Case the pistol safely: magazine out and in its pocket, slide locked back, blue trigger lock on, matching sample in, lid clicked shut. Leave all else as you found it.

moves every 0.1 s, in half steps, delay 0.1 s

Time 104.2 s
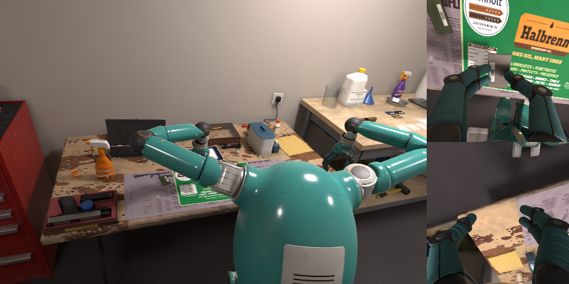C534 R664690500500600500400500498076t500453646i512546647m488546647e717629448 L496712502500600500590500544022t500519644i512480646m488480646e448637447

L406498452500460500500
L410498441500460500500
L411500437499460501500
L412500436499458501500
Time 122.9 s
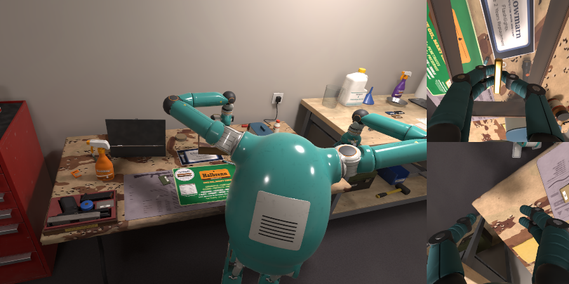C534 R681691523500600499402500522076t500453646i512546647m488546647e721628459 L530700564500600500494500600001t500510644i512492645m488492645e463642529

B449501535
B442501540
B440501542
B442501542
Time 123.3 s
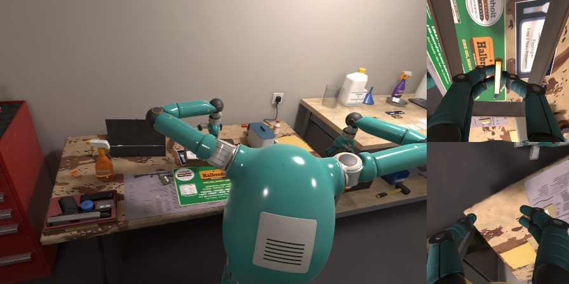C534 R666690509500600500401500510076t500453646i512546647m488546647e714628452 L512699532500600500483500598001t500510644i512492645m488492645e449641491

B446502539
B455502532
B467501524
B480500515
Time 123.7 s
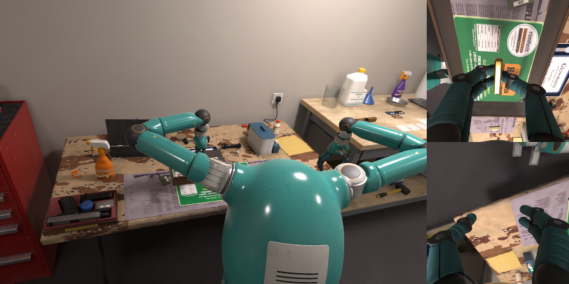C534 R655690497501600500400501500076t500453646i512546647m488546647e708628445 L499699504500600501473499596001t500510644i512492645m488492645e441641457

hold
Lt500478488i500520490m500518492
hold
hold
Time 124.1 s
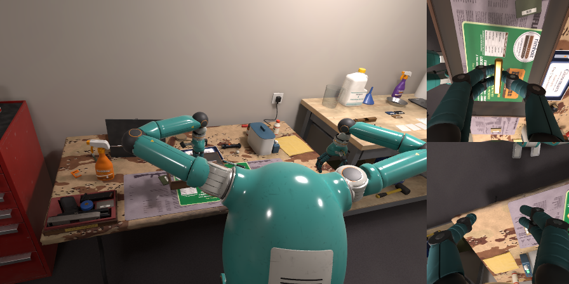C534 R655690498500600500400500499076t500453646i512546647m488546647e708628445 L498699503500600500472500596001t500510644i512492645m488492646e441641455

hold
hold
hold
L458498484
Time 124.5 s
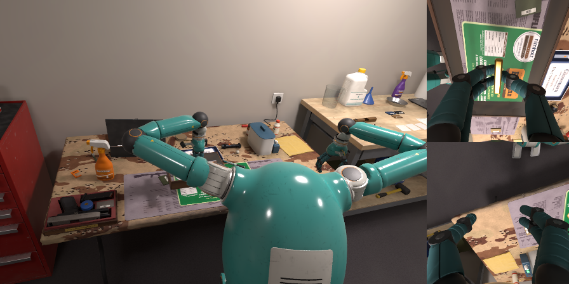C534 R654690497500600500400500499076t500453646i512546647m488546647e708628445 L498699503500600500472500596001t500510644i512492645m488492646e441641455

L415498463
L399496454
L400496455
L400496458499500501500
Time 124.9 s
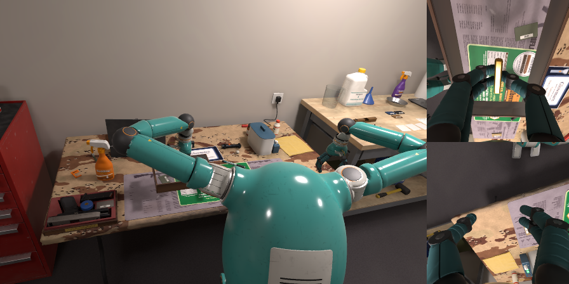C534 R654690497500600500400500499076t500453646i512546647m488546647e708628445 L478699494501600501472499596001t500511644i512492645m488492646e439625432

L400496458
L400498458e525456431
L400498458
L403498458
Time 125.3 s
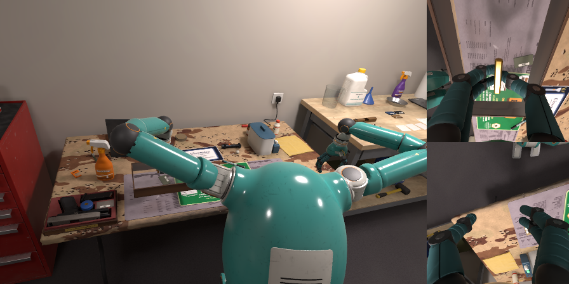C534 R654690497500600500400500499076t500453646i512546647m488546647e708629445 L456699485500600501472500596001t500511644i512492645m488492646e445614416

L402496456
L400496458
L402498459497500500500
L402498459e501504482
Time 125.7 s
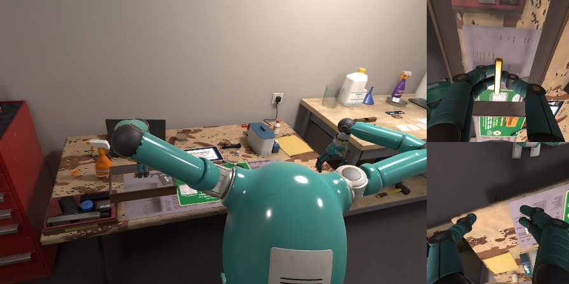C534 R654690497500600500400500499076t500453646i512546647m488546647e708629445 L434699476501600500471500596001t500511644i512492645m488492646e448611409

L402498456e498508485
L403498458e495508490
L403498458e494512497
L402498459
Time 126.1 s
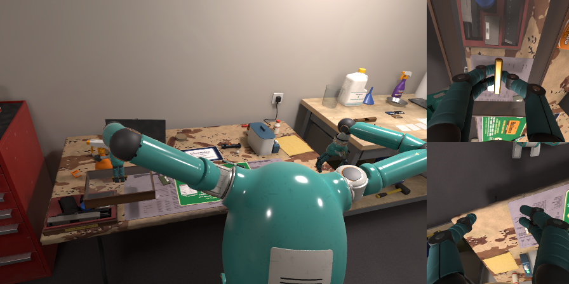C534 R654690497500600500400500499076t500453646i512546647m488546647e708628445 L413699467501600500471500596001t500511644i512492645m488492646e447613406

L402498459
L402496459
L403500458
L412510463
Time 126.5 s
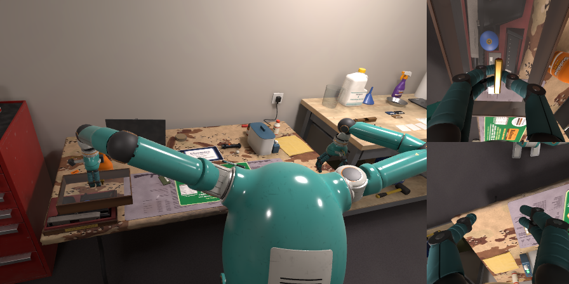C534 R654690497500600500400500499076t500453646i512546647m488546647e708629445 L391699458500600500472500596001t500511644i512492645m488492646e444617410

L428518469
L458514484
L487504494
Li500521489
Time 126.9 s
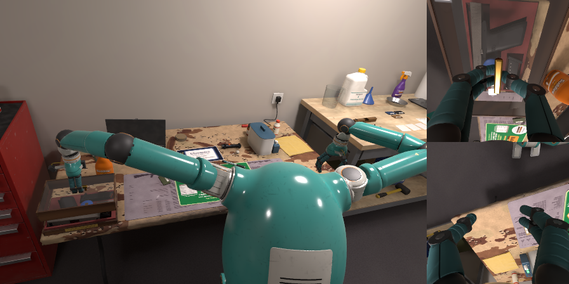C534 R654690497500600500400500499076t500453646i512546647m488546647e708629445 L381702454500600500472500596001t500511644i512492645m488492646e441622415

hold
L500500500
L497516500
L497534500
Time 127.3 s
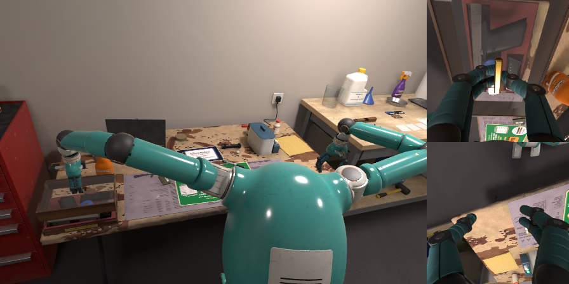C534 R654690497500600500400500499076t500453646i512546647m488546647e708629445 L381704454500600500472500596001t500511644i512492645m488492646e441622415

L497542500
L500540500500502500500
L500532500
L500526500
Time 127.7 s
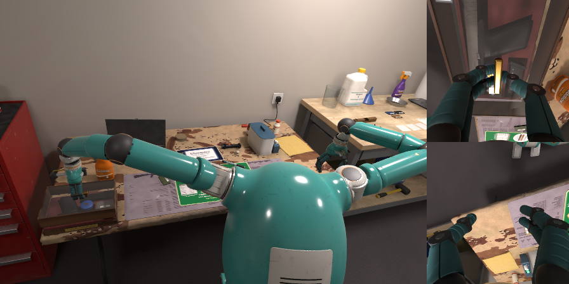C534 R654690497500600500400500499076t500453646i512546647m488546647e708629445 L380712454500600500472500596001t500511644i512492645m488492646e440624417

L501520499
L500514500
L500508500
L500502500
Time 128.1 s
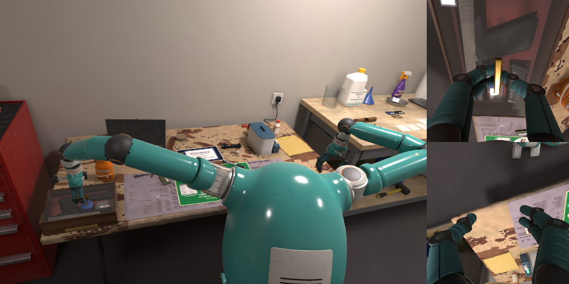C534 R655690497500600500400500499076t500453646i512546647m488546647e708629445 L380716454500600500472499596001t500510644i512492646m488492646e439626419

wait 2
L500506500
L500512500
L500516500
L500522500
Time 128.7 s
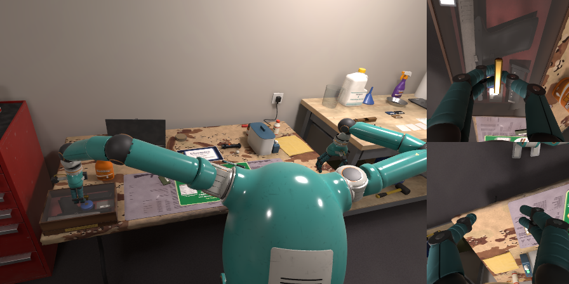C534 R655690497500600500400500499076t500453646i512546647m488546647e708629445 L380716454499600501472499596001t500511644i512492645m488492645e439626419

L500526500m500516492
L499528501t500477487i500519491m500518491
hold
hold
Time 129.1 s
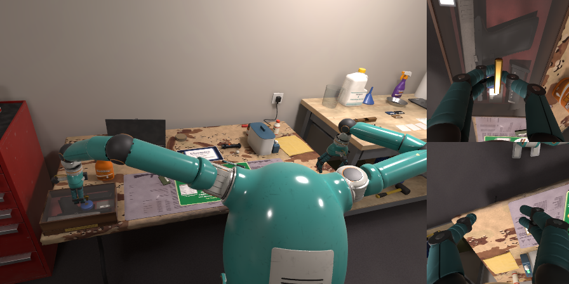C534 R655691497500600500400500499076t500453646i512546647m488546647e708629445 L381717454499600501472499596001t500510644i512492645m488492645e439626420

L499522501
L499514501
L499506501
L499500501
L500492500e498500493
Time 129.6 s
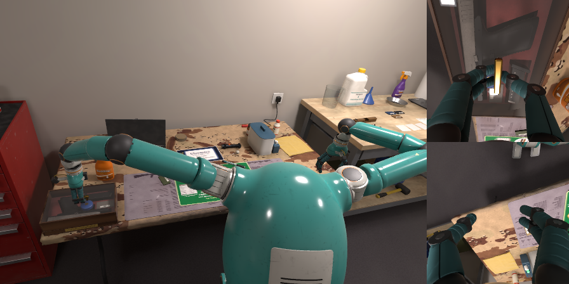C534 R655690497500600500400500499076t500453646i512546647m488546647e708629445 L380717454500600500472500596001t500510644i512492645m488492645e439626419

L500486500e498500490
hold
L500486500
hold
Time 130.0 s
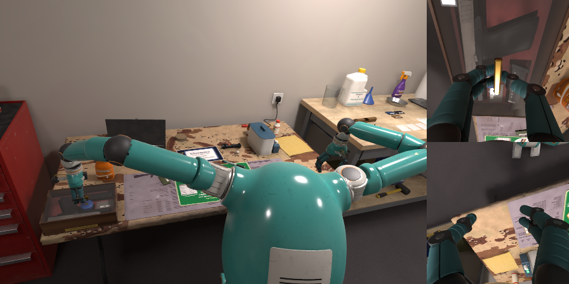C534 R654690497501600500400501499076t500453646i512546647m488546647e708628445 L380716454500600500472500596001t500510644i512492646m488492646e439626418

hold
L500492500t500488495i500510496m500510496
L500496500t500500499i500501500m500501500
L500498500t500501500i500499500m500499500
L500498500499500499500t500502500i500497500m500497500
Lt500503499i500497499m500496499
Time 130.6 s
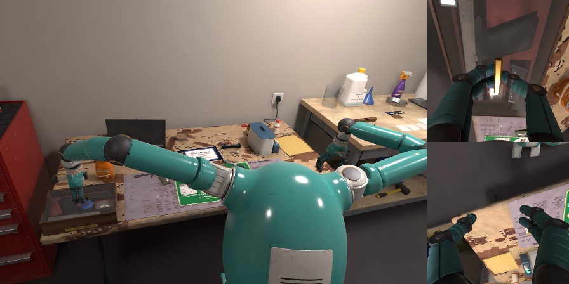C534 R655690497500600500400500499076t500453646i512546647m488546647e708628445 L380716454500600501472499596006t500513645i512490646m488490646e439626419

Lt500508500i500490500m500491500
Lt500511501i500487500m500487500
Lt500508501m500490500
L500492500i500495500m500495500
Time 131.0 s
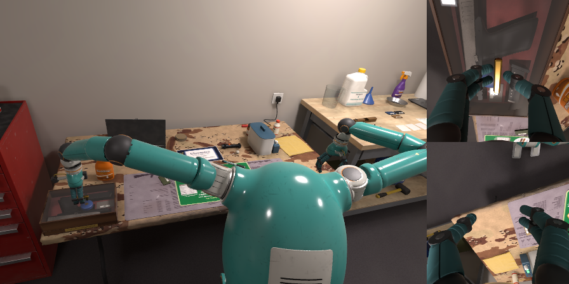C534 R655690497500600500400500499076t500453646i512546647m488546647e708628445 L380716454500600500472500596025t500521645i512479646m488480646e439626419

L500480500
L501458499i500501500
L506440503
L524434509
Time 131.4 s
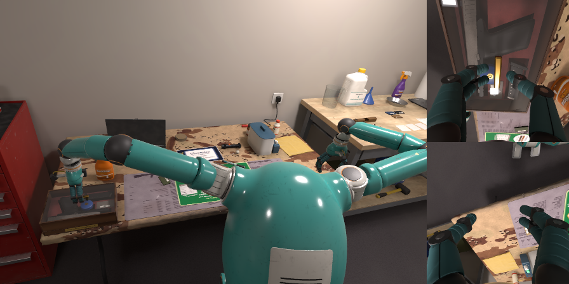C534 R654690497500600500400500499076t500453646i512546647m488546647e708628445 L380709454500600500472500596030t500524645i512477646m488477646e440623416

L549440518
L572448528e525466458
L586454533
L592456535
